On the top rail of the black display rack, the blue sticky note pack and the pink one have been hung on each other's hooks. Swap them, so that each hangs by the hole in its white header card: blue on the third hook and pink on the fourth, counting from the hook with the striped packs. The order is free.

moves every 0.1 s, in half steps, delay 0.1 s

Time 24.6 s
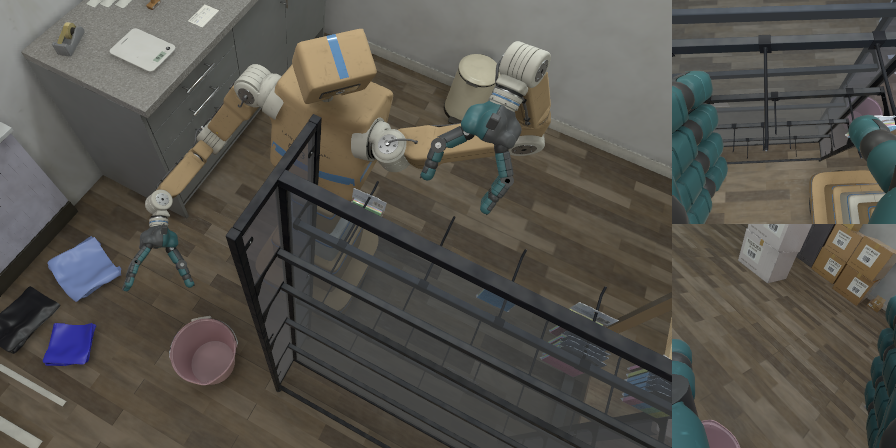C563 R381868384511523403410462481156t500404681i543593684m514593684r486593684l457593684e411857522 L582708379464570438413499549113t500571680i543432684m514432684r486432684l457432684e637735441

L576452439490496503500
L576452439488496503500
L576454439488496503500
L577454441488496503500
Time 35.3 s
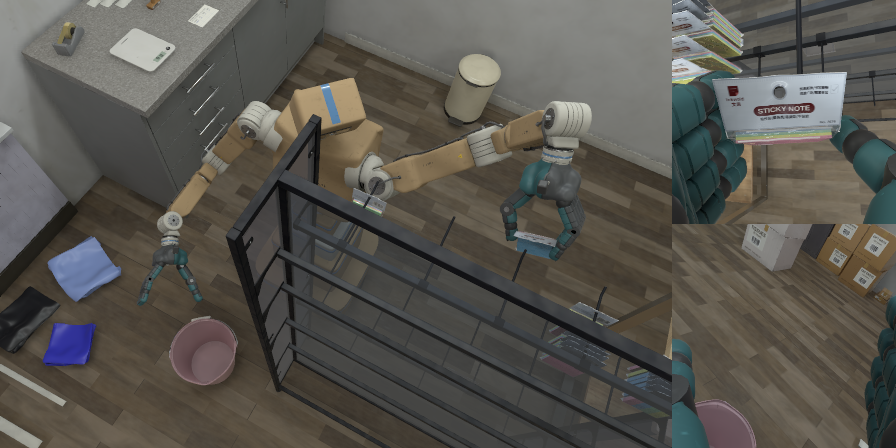C563 R381906384511523403410462481156t500404681i543593684m514593684r486593684l457593684e409894523 L630734363498577437417534544075t500552680i543452683m514452683r486451683l457452683e622755444

L498494507
hold
L490492509498500499500
L479486514496498499500
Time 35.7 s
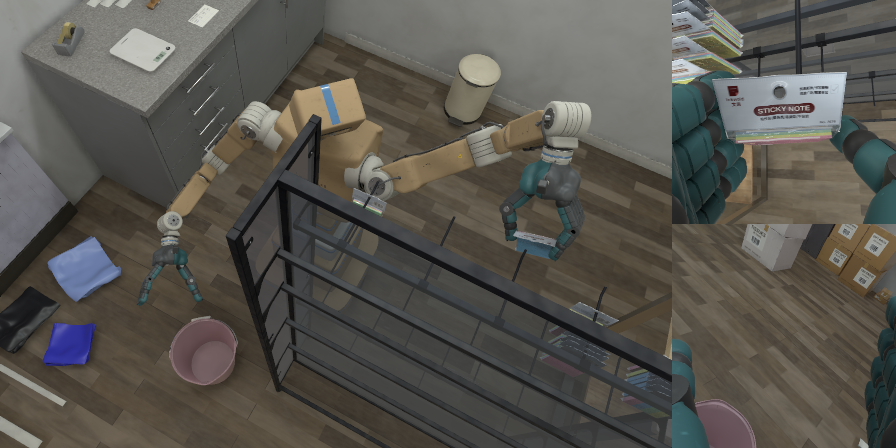C563 R381906385511523403410462481156t500404681i543593684m514593684r486593684l457593684e409894523 L629734363498577436417534544075t500552680i543452683m514452683r486451683l457452683e622755445

L460482528491498498500
L439484542489498499500
L425494551490500501500
L417508551492504500500
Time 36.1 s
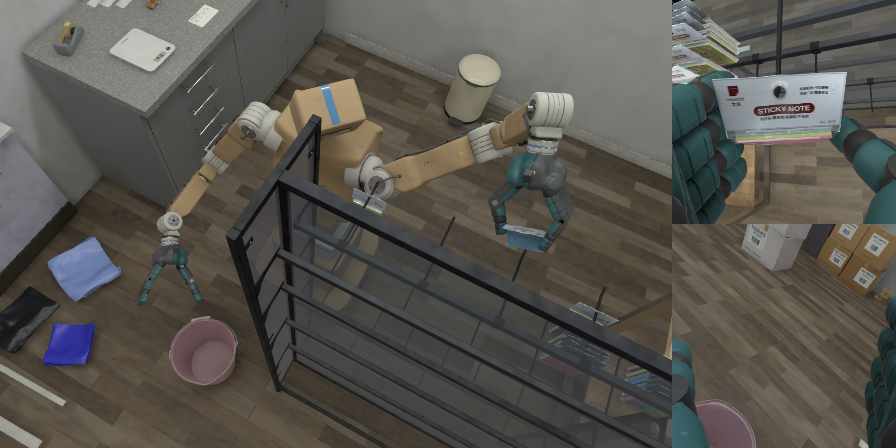C563 R381906384511523403410462481156t500404681i543593684m514593684r486593684l457593684e409894523 L621732368501574432417538540075t500552680i543452683m514452683r486451683l457452683e624757450

L416522547496506501500
L415534543502508501500
L422540539509506502500
L431542536513502502500
